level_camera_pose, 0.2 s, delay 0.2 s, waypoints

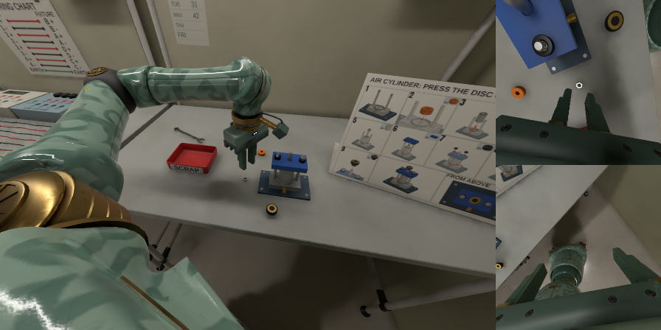R 399 133 23, 0 100 0, 75 0 -67, 110. L -2 318 343, 0 100 0, -71 0 -70, 24. Base. Head 42 44. Camera 397, 0 69 72, 100 0 0
R600533256500600500575500433110 L500579336500600500429500430024 B500500500 E500500

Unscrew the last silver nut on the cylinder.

L512562333499600500400499495024
